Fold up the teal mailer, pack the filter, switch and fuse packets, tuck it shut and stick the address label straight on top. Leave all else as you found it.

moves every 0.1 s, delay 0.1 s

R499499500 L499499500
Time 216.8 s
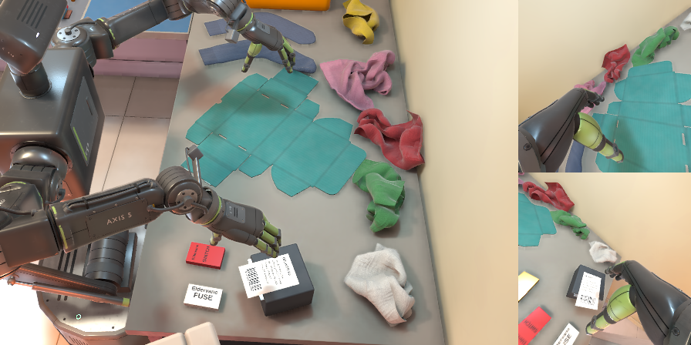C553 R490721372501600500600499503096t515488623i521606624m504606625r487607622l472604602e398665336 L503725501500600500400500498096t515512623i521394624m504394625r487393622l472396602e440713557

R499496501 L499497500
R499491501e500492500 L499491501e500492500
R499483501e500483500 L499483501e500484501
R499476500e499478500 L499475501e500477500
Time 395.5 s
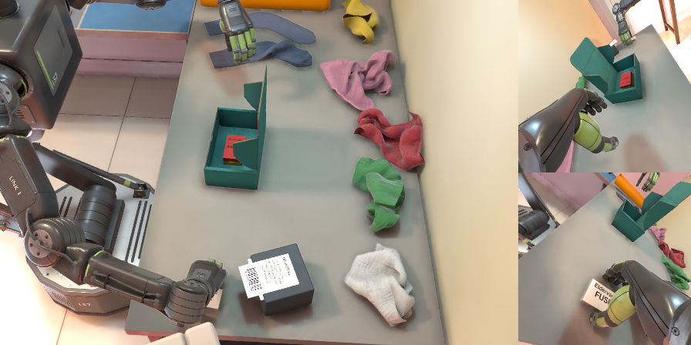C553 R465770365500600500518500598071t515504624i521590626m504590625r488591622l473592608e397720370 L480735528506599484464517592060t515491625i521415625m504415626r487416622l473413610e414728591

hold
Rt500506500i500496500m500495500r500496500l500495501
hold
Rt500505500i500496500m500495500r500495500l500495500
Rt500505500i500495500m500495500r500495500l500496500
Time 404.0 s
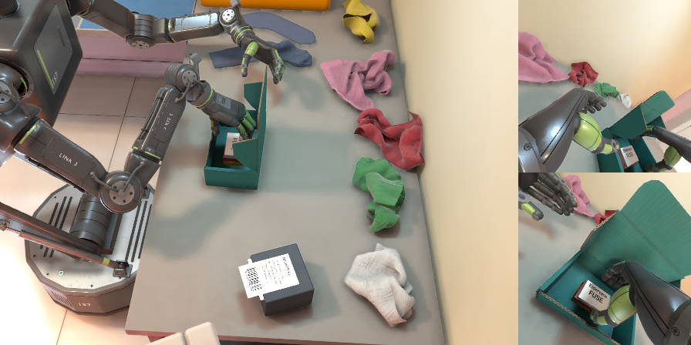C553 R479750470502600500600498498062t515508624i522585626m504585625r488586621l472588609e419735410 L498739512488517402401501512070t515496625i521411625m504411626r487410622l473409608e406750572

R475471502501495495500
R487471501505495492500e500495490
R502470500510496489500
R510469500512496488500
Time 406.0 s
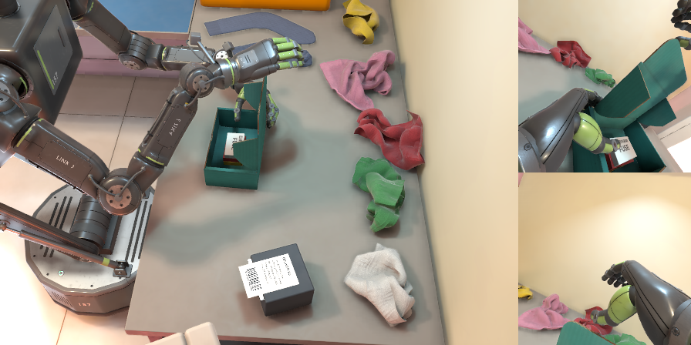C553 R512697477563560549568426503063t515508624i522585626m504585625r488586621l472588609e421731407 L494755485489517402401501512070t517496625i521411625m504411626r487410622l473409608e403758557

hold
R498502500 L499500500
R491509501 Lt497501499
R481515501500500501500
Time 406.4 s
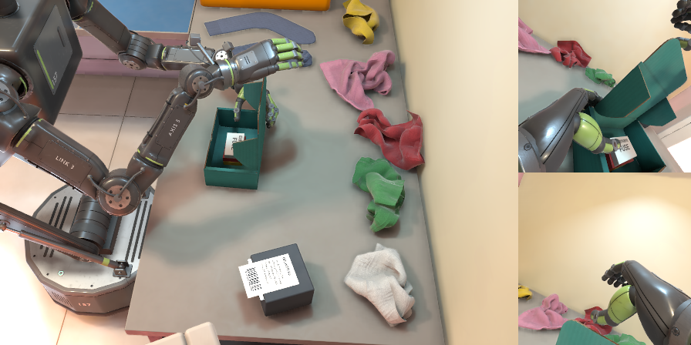C553 R511698477564560548568426502063t515508624i522585626m504585625r488586621l472588609e421731407 L494755485489518402401500512070t517495625i521411625m504411626r487410622l473409608e403758557

R472513501
R467509503500500501500t500499500 L499500500500500500500t496501500
R467511504500500502500 L499500501
R468514504t498495500e484515495
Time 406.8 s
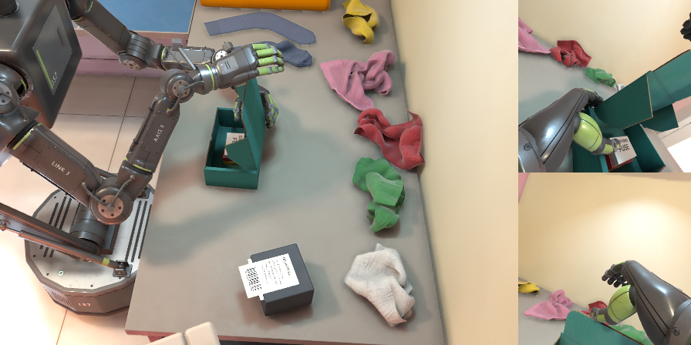C553 R499702477563561549568427502058t516512625i522585626m504585625r488586621l472588609e416737406 L493755484488518402401500512070t516495624i521411625m504411626r487410622l473409608e403757557

R468517504500500502500e482516495
R469520504t498494499e481517497 Lt496501499
R473524504499500502500t497494499
R477526503499500502500t497494499
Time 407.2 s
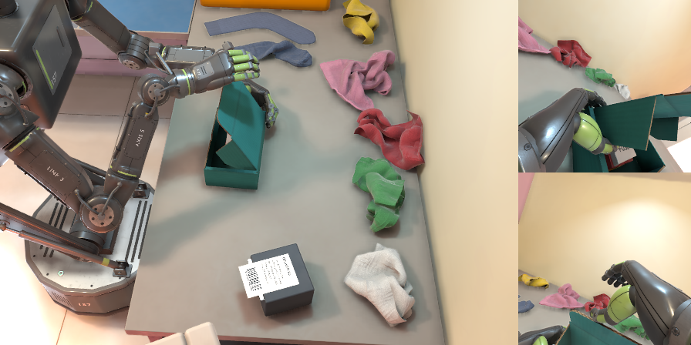C553 R485708479561562549570429502060t517510625i522585626m504585625r488586621l472588609e409744404 L493755485488518402401500512069t515495624i521411625m504411626r487410622l473409608e403757557

R487519502
Rt496494500 Lt497502500
R499503501500500500500
Rt496493500
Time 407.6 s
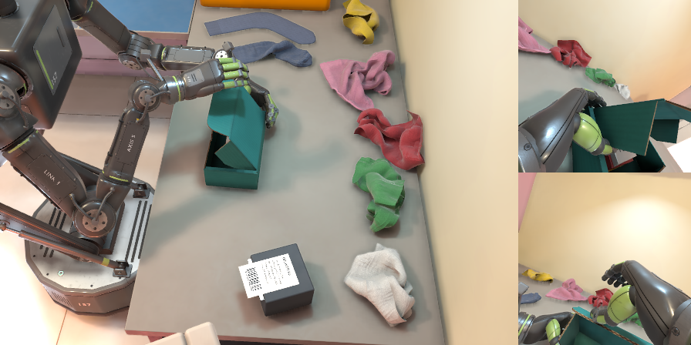C553 R481714480560563549571430502060t516510624i522585626m504585625r488586621l472588609e403748404 L493755484489517402401500512071t515496624i521411625m504411626r487410622l473409608e403758557

Rt496493499
R499503500t498501500i499496500m500495500r500495500l500496500
R495507501499500502500t499503500
R491511502499500504500t500503500i500496500m500495500r500495500l500496500 Lt498500500
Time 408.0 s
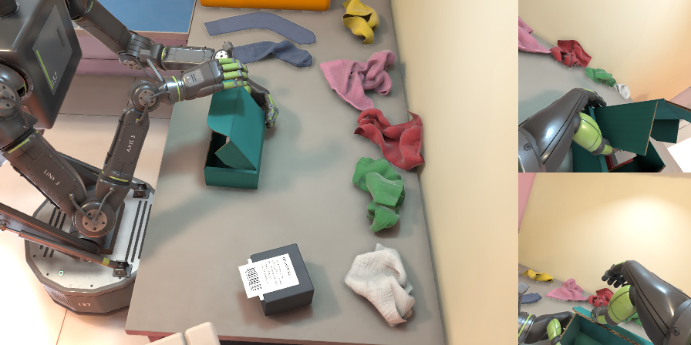C553 R480714480560563549572430502056t515512624i521583626m504583625r488583621l472585610e403749404 L493755484489517402401500512071t515497624i521411625m504411626r487410622l473409608e403758557

R492517502500499505500t500502500i500496500m500496500r500496500l500496500
R494521502500499505500t500501500i500498500m500499500l500496500 Lt498499500
R498523501499500506500t501509499i500492499m500496499
R502524501499500507500t499494501i500498500m500499500
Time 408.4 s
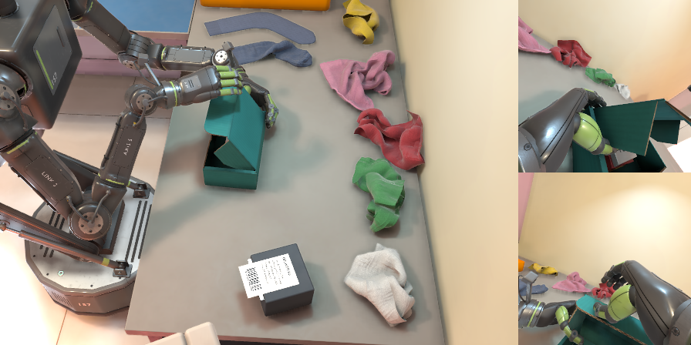C553 R477721480556567549576435503040t516523623i521579626m504579625r488578621l472580610e400751404 L493755484489518402401500512071t515497624i521411625m504411626r487410622l473409608e403758557

R505524501500500508500t498488501 Lt498499500
R508522500500500508500t497483502i500502500
R509519500499500508500t497483502
R509515499499500507500t497487501
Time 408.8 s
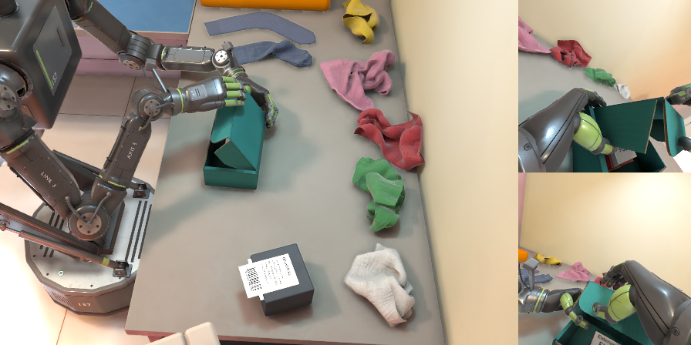C553 R479729480548573549583444503044t517518624i521577625m504577625r488578621l472580609e399751404 L493755485488517402401500512070t515496625i521411625m504411626r487410622l473409608e403758557

R509511499499500505500t497492500
R508508499499500503500t498499500r500496500l500497500
R505505500t499513499i500495500m500497500r500499500l500500499
Rt501527496i500489499m500494499r500501500l500501500
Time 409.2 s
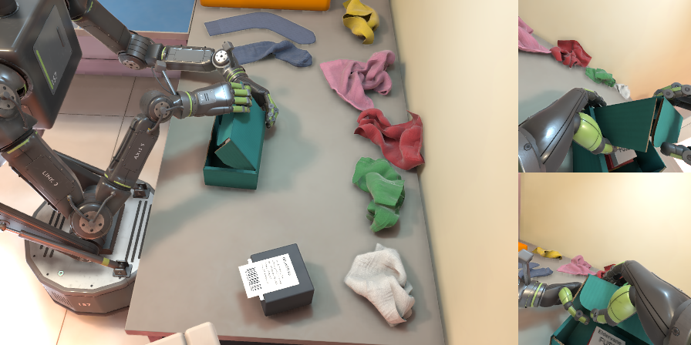C553 R482733480543576548586450503052t516511625i521577625m504577625r488576621l472578609e401750404 L493755485489518402401500512070t515496625i521411625m504411626r487410622l473409608e403758557

R500501500500500500500t502538490i499483497m500491498r500497500l500497500
Rt501526493i499486497m500494498
Rt500515497i500490499m500496499l500496500 Lt497500499
Rt500509498i500493499m500498499
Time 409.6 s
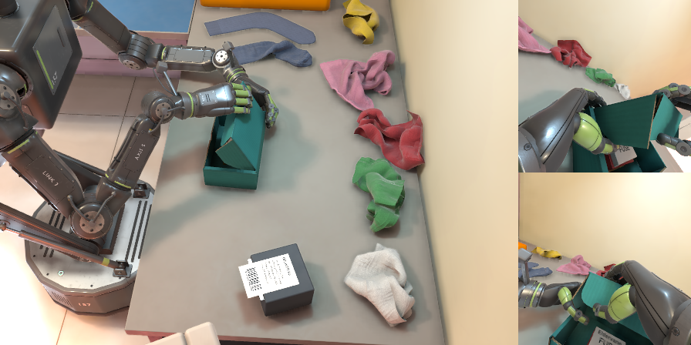C553 R483734480543576548586449503042t516520624i521578625m504576625r488574621l472576609e401750404 L493755485488518402401500512070t515496625i521411625m504411626r487410622l473409608e403758557

Rt500504499i500495500m500499500r500499500
Rt500501500i500497500 L501499503500506500500
Rt499500500m500500501r499500500 L502497506500513500500
Rt499499500i500498500 L504497510500517500500
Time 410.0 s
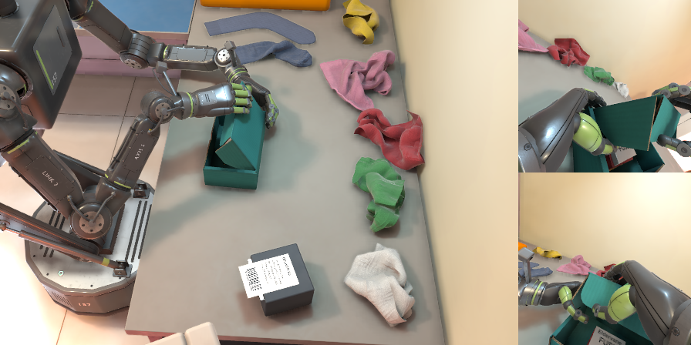C553 R482734480543576548586449503044t516518624i521578626m504576625r488574622l472575609e401750404 L493754485483518403402499517070t515495624i521411625m504411626r487410622l473409608e404757557

L505497511500519499500
Rt499499500i500499500r501500500 L506498510500519499500t496501500
Rm500500499 L506498508499519500500
R499503500500500501500t499499500 L505499507500517500500
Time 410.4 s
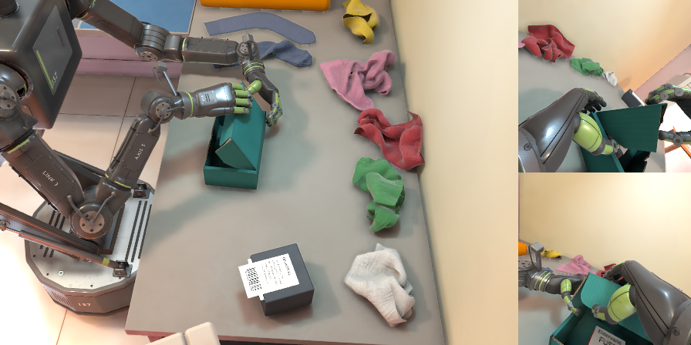C553 R482734480543576548586450503045t517517624i521578626m504577626r487574622l472575609e401750404 L495754489458518411410500543070t516496624i521411625m504411626r487410622l473409608e417748556

R498507500500501502500t498499500 L505499507500513499500
R496509501500501503500e498500499 L505500505500511499500t494501500
R496511501499500504500i500499500 L502498503500509500500t494500500
R496513500499500505500t499499500 L499496501500505500500t501500500
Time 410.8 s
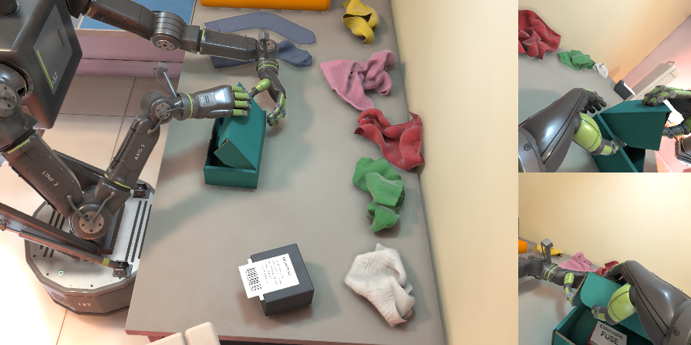C553 R481736480541578548588452502046t516516624i521578626m504577625r488575622l472575609e400751404 L497754491442517421419500559071t512497624i521411625m504411626r487410622l473409608e431732550

R495515501500501506500 Lt503499500
R495515501500501507500t498500500 Lt504499500
R496515501499500509500t499504499i500498499r500499500
R497516501499500511500t499509499i500497499r500499500 L499499500
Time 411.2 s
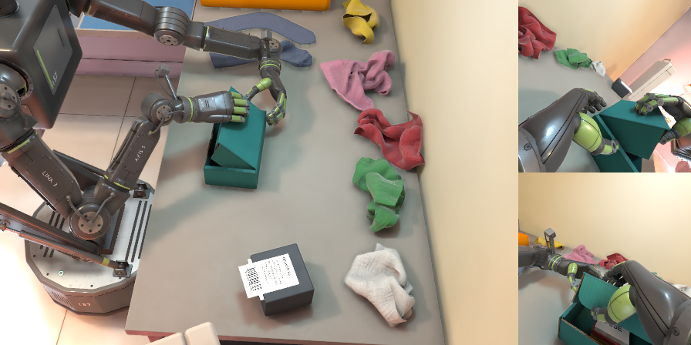C553 R479742480534581548592460502050t516513624i521578626m504578625r488577622l472575609e399751404 L496753492440517422421500561070t514496624i521411625m504411626r487410622l473409608e435727547

R497517501500500512500t500510499
R497518500500500514500i500498500m500498500r499498500l500499500
R498516500500500513500t499508499m500497500r499499500
R499510500500500508500r499499500
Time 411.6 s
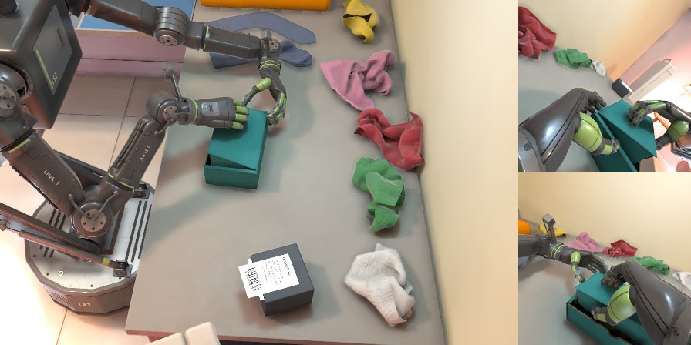C553 R478748481519586547597477503048t516513624i521574625m504579625r488581621l472574609e402750405 L496753492440517422421500561070t515495624i521411625m504410626r487410622l473409608e435727547

Rr499499500
R500506500t500512499i500499500m500496499r499499500
Rt500514499m500495499 Lm500502499
Rt500515499i500498500
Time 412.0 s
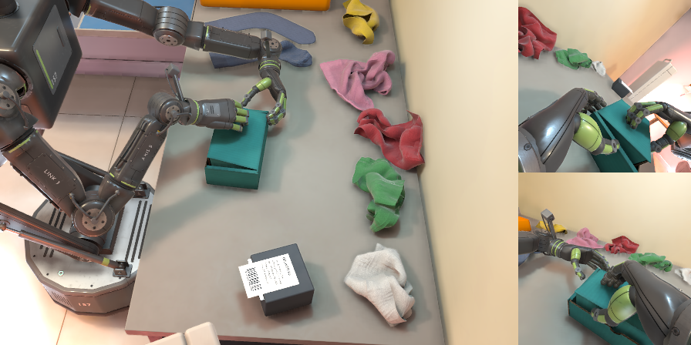C553 R477749481518586547598478502050t515511624i521573625m504579625r489583621l472574609e402750406 L496753492440517422421500561070t515495624i521411625m504409625r487410622l473409608e435727547

Rt500516499 Lm500502500
Rt500517498i500498500m500494500
Rt501517498r499498501 L499500501m500503500
Rt500516498
Rt500513498i500501500r499499500 L499499500
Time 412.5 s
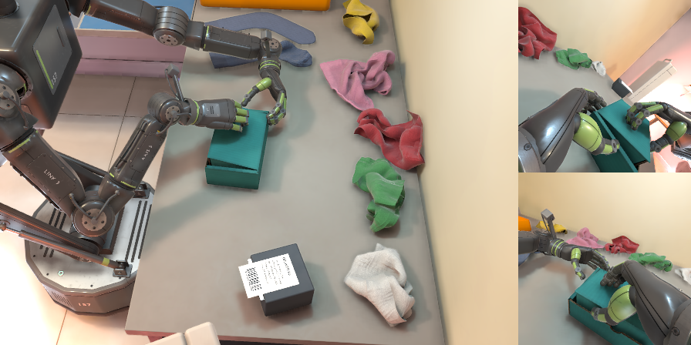C553 R477749481518586547598478502048t515513625i521571625m504580625r489584621l472574609e401750406 L496754492440517422421500561071t515495624i521411625m504409625r487410622l473409608e435726547

Rt500510499i500503500m500494499r499499500 Lm500504500
Rt500509499i500503500m500495499
Rt500506500i500505501m500498500r499501500l500504501
R499504500500500503500t500498500i500511501m500505500r499504501l501509501 Lm501505500
Rt500493500i500515500m500509500r499506501l500516499
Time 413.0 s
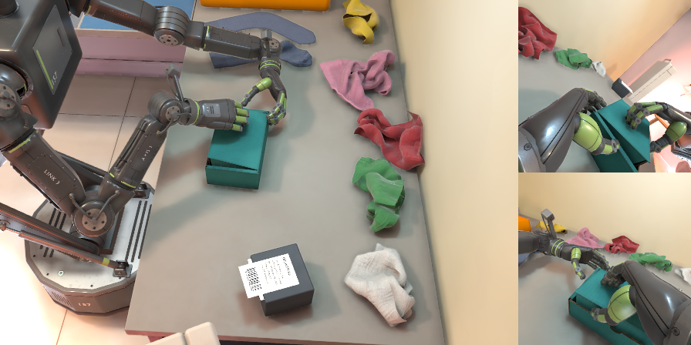C553 R477749481518586547598478502051t515512625i521574625m504580625r489584621l472575610e401750406 L496753492440517422421500561070t515495624i521411625m504409625r487410622l473409608e435726547

R498503500500500504500t500492500i500512500m499510500r499506501l501511499
R497501500500500505500t499492500r499504500
R497500500500500505500t500497500m500502500l500503499
R497500500500500505500r498501500 Lm499502501
